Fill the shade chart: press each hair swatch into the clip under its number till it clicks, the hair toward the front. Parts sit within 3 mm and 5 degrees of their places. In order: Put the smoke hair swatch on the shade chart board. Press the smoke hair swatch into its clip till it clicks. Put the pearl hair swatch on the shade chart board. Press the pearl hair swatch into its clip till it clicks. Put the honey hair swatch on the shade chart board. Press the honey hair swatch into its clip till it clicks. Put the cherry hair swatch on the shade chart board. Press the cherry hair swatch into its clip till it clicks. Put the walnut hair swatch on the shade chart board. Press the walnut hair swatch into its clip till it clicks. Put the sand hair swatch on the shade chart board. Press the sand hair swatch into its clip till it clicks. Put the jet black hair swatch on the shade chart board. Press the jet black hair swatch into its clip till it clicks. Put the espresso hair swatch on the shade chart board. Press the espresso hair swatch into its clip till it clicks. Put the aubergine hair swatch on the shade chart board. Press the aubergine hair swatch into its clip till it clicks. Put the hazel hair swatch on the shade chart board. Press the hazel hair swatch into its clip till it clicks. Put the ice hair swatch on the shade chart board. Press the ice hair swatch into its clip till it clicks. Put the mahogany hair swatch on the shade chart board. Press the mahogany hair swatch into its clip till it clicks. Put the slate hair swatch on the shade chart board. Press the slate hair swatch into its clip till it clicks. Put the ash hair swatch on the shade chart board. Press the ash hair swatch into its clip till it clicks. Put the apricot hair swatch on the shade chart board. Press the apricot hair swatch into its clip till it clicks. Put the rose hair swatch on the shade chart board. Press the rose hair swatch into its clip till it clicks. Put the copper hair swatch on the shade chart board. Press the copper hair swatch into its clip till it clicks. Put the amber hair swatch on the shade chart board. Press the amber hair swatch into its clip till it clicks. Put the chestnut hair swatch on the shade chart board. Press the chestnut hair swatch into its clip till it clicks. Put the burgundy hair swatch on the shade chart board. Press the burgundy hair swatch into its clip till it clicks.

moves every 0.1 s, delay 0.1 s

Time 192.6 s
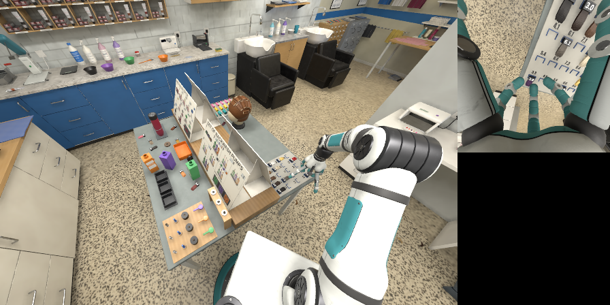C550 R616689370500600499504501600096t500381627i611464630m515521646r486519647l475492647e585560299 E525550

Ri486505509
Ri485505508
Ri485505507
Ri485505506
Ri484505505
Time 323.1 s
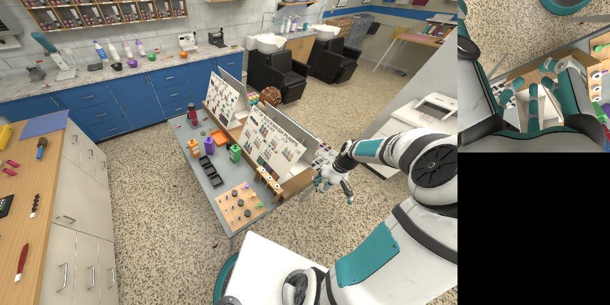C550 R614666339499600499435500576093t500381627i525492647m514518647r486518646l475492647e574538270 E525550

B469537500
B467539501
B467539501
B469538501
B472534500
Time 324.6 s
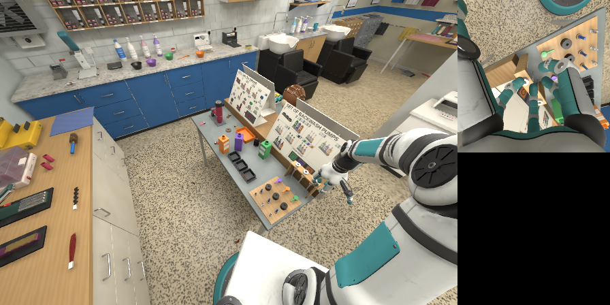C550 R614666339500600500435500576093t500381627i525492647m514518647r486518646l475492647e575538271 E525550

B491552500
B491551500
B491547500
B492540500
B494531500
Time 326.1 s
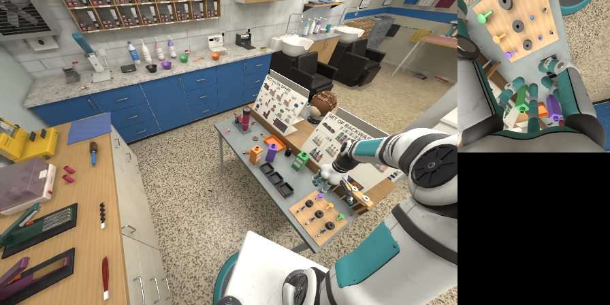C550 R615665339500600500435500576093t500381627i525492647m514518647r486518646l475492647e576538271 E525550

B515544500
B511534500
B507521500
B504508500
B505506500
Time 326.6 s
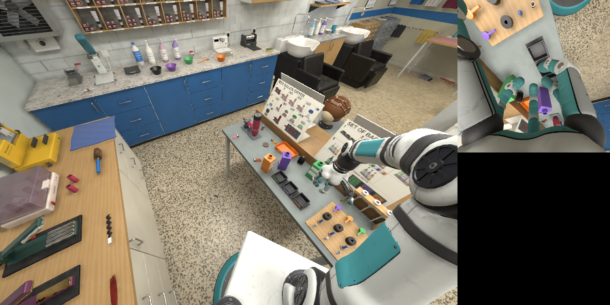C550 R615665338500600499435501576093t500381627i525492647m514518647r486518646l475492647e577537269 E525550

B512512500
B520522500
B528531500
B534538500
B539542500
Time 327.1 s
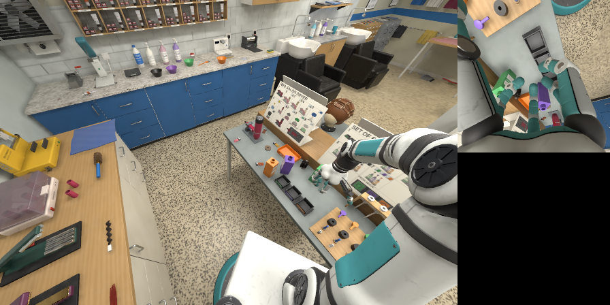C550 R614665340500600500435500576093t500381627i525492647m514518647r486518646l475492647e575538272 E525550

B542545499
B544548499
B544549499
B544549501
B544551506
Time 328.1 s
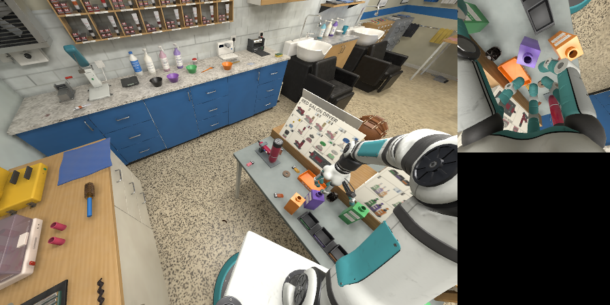C550 R614667338499600499435500576093t500381627i525492647m514518647r486518646l475492647e574538268 E525550

hold
hold
hold
hold
hold
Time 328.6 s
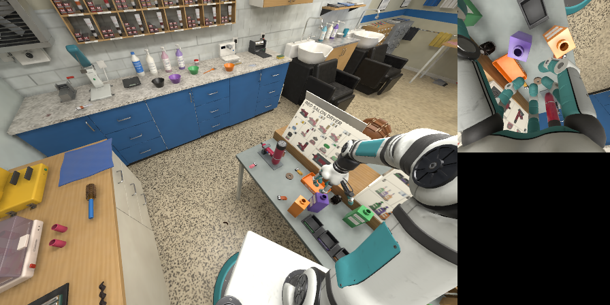C550 R615665339500600500435500576093t500381627i525492647m514518647r486518646l475492647e576538271 E525550

hold
hold
hold
R498500502
R495501505
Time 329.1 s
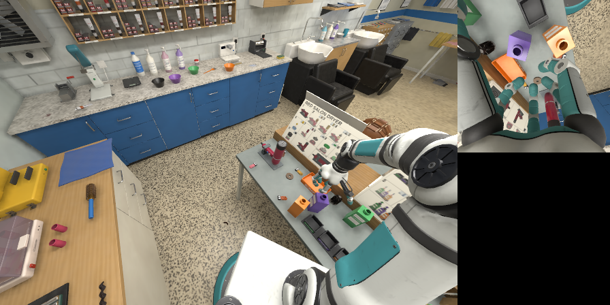C550 R614665339500600500435500576093t500381627i525492647m514518647r486518646l475492647e576538271 E525550

R493501506500501500500
R493501507
R491502509500502500500
R488503513500505500500
R480505522500510500500
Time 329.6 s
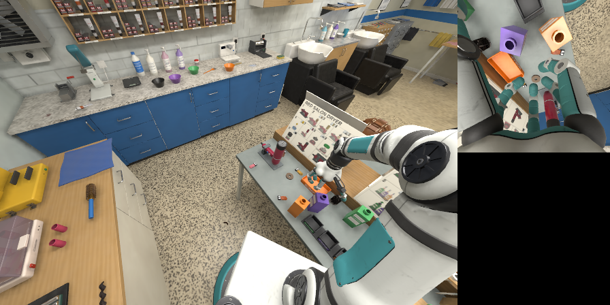C550 R610667344500600499437501578093t500381627i525492647m514518647r486518646l475492647e575539274 E525550

R473508530501515500500
R469510535501520500500
R467511537500523500500
R467511537500525500500
R467512537501527500500
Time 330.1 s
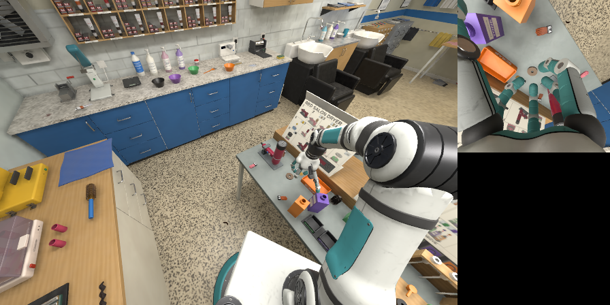C550 R594672362500600499467501594093t500381627i525492647m514518647r486518646l475492647e572544285 E525550

R468513537501528500500
R468514536501529500500
R468515536501529501500
R469516535501529501500
R469518535501529500500
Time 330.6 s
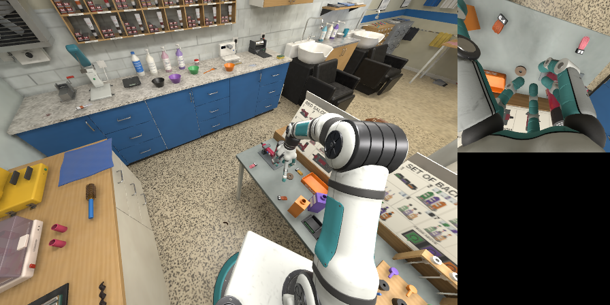C550 R576680382500600499520501598093t500381627i525492647m514518647r486518646l475492647e567555300 E525550

R469520535501528500500
R470522534501527500500
R472525533501526500500
R473529531502525500500
R475532528501523500500
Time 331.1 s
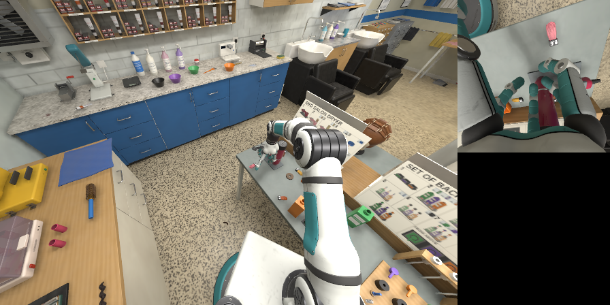C550 R560693401500600499566501576093t500381627i525492647m514518647r486518646l475492647e560573314 E525550

R481535522501519500500
R486535515501514500500
R493528508501508501500
R497519503501503501500
R500510500
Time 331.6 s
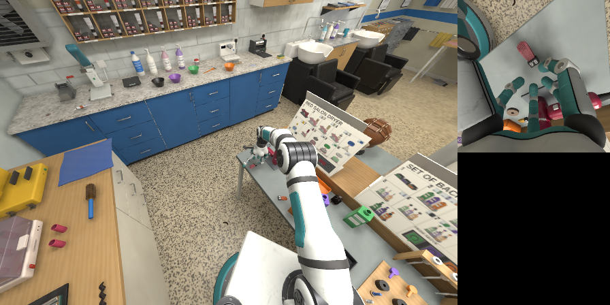C550 R551710410500600499583501555093t500381627i525492647m514518647r486518646l475492647e555594323 E525550

R500504499501500500500
hold
hold
R501499499
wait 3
R500509500
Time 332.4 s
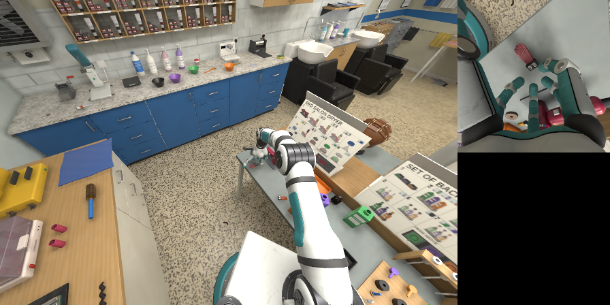C550 R551713411500600500583500555093t500381627i525492647m514518647r486518646l475492647e555596324 E525550

R499519501
R499520500
R500513499
R500505499
hold
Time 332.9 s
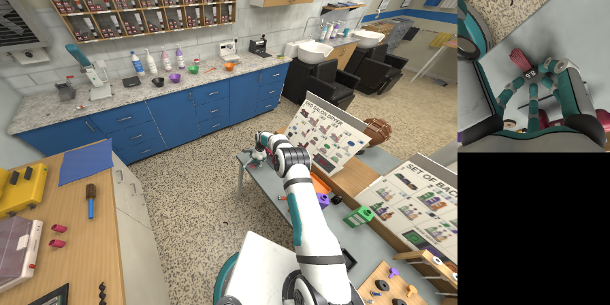C550 R551720411500600499583500555093t500381627i525492647m514518647r486518646l475492647e555603325 E525550

hold
hold
Ri493502500l506502500
Ri486504493l514505493
Ri486504493l514505493
Ri487504492l513505492
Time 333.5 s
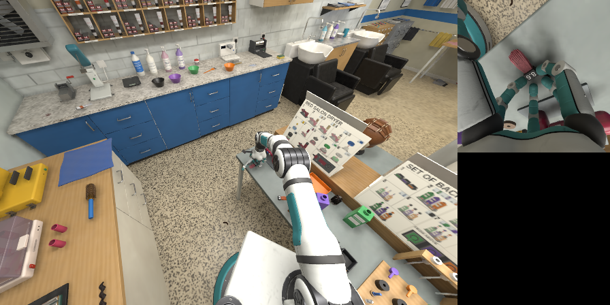C550 R550721412500600500583500555093t500381627i518494645m514518647r486518646l482494644e554603325 E525550

Ri487503492l513503492
Ri486502492l514502492
Rl513500493
hold
hold
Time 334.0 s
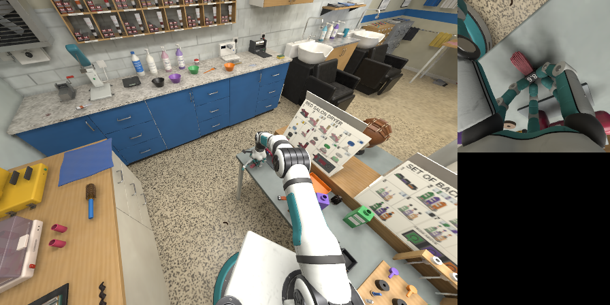C550 R550721412500600500583500555093t500381627i517497643m514518647r486518646l483497643e555603325 E525550

R501495498l513501493
R501491498
R500488499
R500488499500499500500
R500483498500497500500
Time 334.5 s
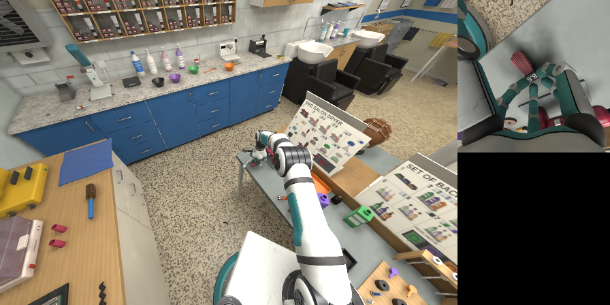C550 R550717411500600500583500555093t500381627i517497643m514518647r486518646l483497643e555601325 E525550

R501475498500494500500
R501463497500488500500
R501454496500484500500
R501449494500480500500
R501448493500478500500
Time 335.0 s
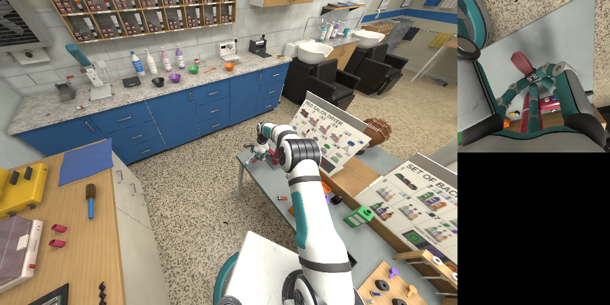C550 R551700410500600500570500571093t500381627i517497643m514518647r486518646l483497643e555589322 E525550

R501448492500476500500
R501449490499474500500
R501449488499473500500
R502449486500473500500
R502450484500473500500
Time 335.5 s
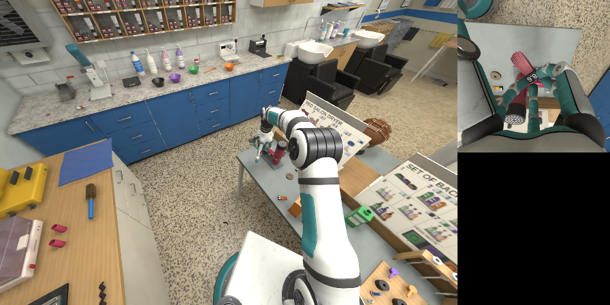C550 R551672406500600501529499596093t500381627i517497643m514518647r486518646l483497643e555570313 E525550

R502450482499473500500
R502451480499472500500
R502453478499473500500
R503454475499474500500
R503455472500475500500
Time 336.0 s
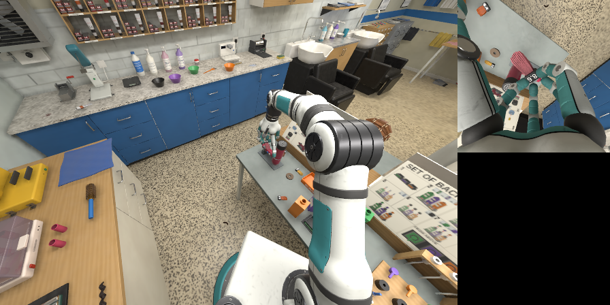C550 R552646396500600500479500598093t500381627i517497643m514518647r486518646l483497643e556554300 E525550

R504457470500476500500
R504459467499478500500
R504462466499481500500
R503466466499485500500
R503473470499490500500
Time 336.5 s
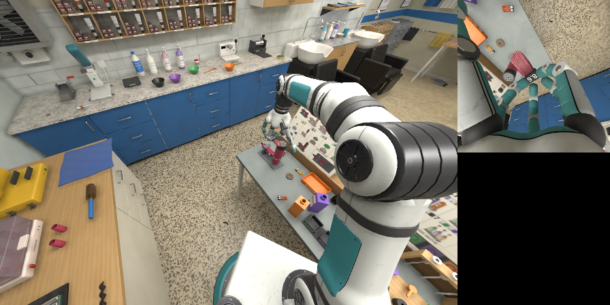C550 R554625379500600501441500581093t500381627i517497643m514518647r486518646l483497643e557540281 E525550

R503481477499495500500
R502490487
R501496495
hold
hold
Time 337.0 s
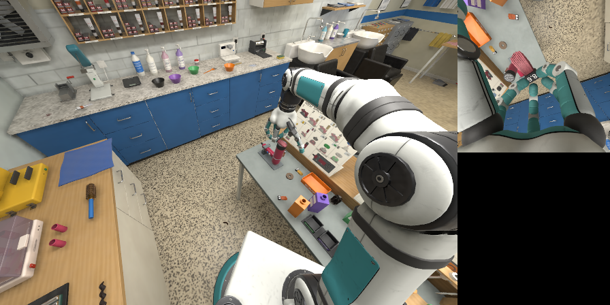C550 R555618372500600500436500577093t500381627i517497643m514518647r486518646l483497643e557536272 E525550

R501499498
B496496500
B490489500
B483481500
B476473499
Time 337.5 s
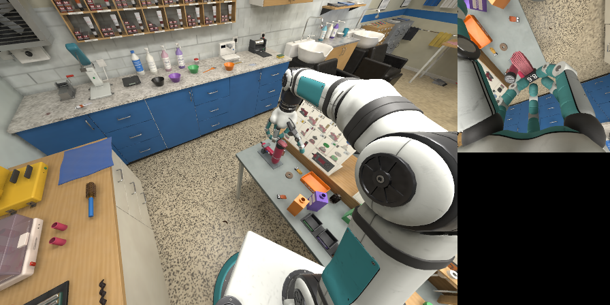C550 R555618371500600499436501577093t500381627i517497643m514518647r486518646l483497643e557536271 E525550

R501498497501500500500 B470466499
B465461499
B461458499
B454453493
B454450496
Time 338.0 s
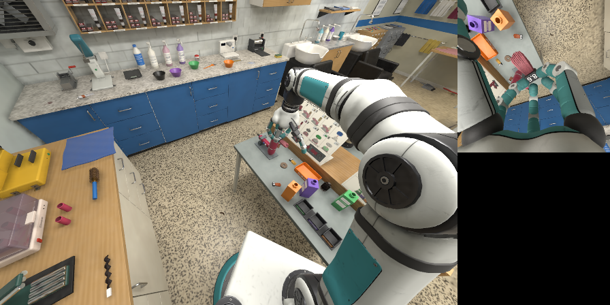C550 R563616371503600500436502576093t500381627i517497643m514518647r486518646l483497643e573534274 E525550

B457449498
B457451496
B460456499
B464465502
B470470502
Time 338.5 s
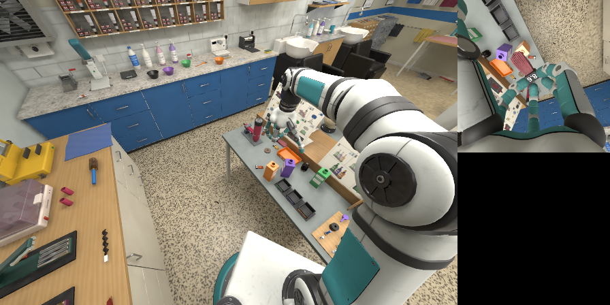C550 R554618372500600500436500577093t500381627i517497643m514518647r486518646l483497643e556536275 E525550

B477475501
B485480500
B491487500
B496494501
B497492501
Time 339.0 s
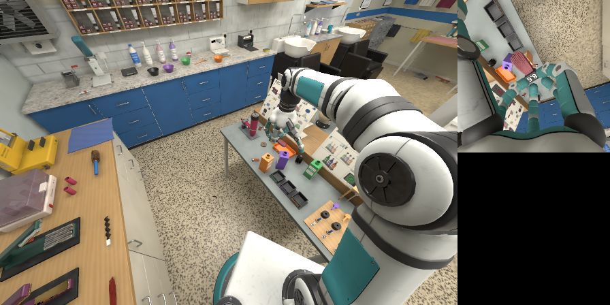C550 R554618372500600500436500577093t500381627i517497643m514518647r486518646l483497643e556536273 E525550

B494482500
B489469500
B486458500
B483450500
B481446500
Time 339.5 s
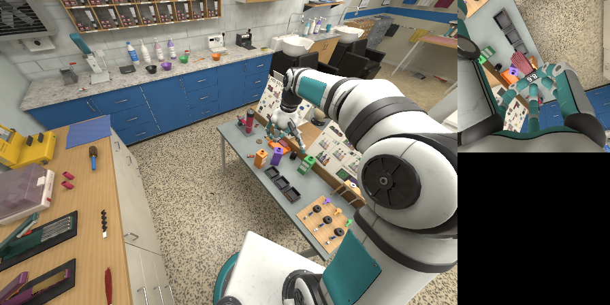C550 R556617371500600500436500577093t500381627i517497643m514518647r486518646l483497643e556535272 E525550

B481446500
B483449500
B485455500
B487464500
B491475500
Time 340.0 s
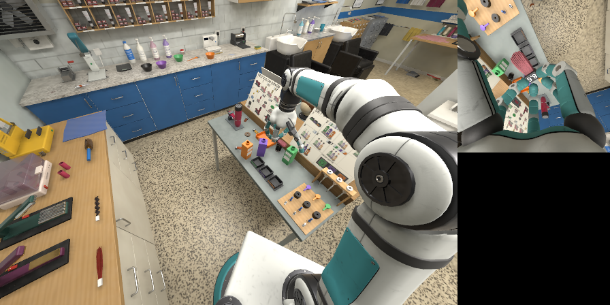C550 R554618372500600500436500577093t500381627i517497643m514518647r486518646l483497643e555536274 E525550

B496488500
B500493500
B503485500
B506470500
R507498496 B508457500
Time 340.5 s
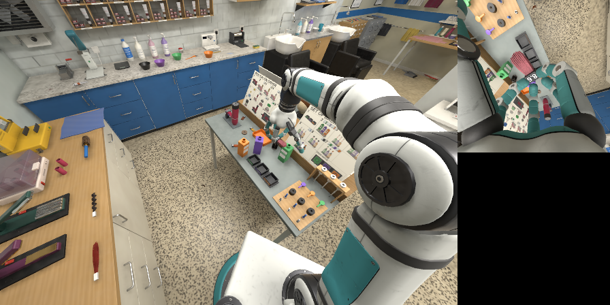C550 R555618372501600500436501577093t500381627i517497643m514518647r486518646l483497643e558536271 E525550

B509447500
B510442500
B511442500
B511445500
B509452501
